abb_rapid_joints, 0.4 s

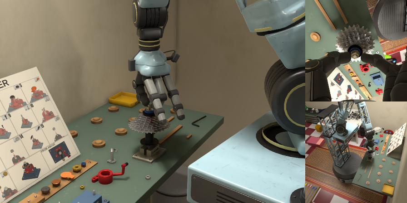R joints -32 22 -47 131 27 37 164, 523 -73 163, 0 0 -100, -94 34 0, 21, tips 0 -23 158, 30 118 162, 0 21 161, -30 119 162. Torso joints 510. Camera -206 791 618, 60 -72 -36, -77 -64 0
MoveAbsJ [-32.3,22.2,-47.3,130.7,27.3,37.0,164.5], vmax, fine, tool0;
g_MoveTo 20.6;
Set_thumb [0.0,-23.4,158.1];
Set_index [30.3,118.4,162.2];
Set_middle [0.0,20.5,160.7];
Set_ring [-30.3,118.6,162.0];
Set_torso [510.2];

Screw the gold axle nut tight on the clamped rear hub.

MoveAbsJ [-25.1,19.7,-38.6,130.6,21.1,35.6,134.6], vmax, fine, tool0;
g_MoveTo 20.8;
Set_thumb [0.0,-23.2,158.2];
Set_index [30.3,124.3,157.9];
Set_middle [0.0,21.2,160.7];
Set_ring [-30.3,124.3,156.9];
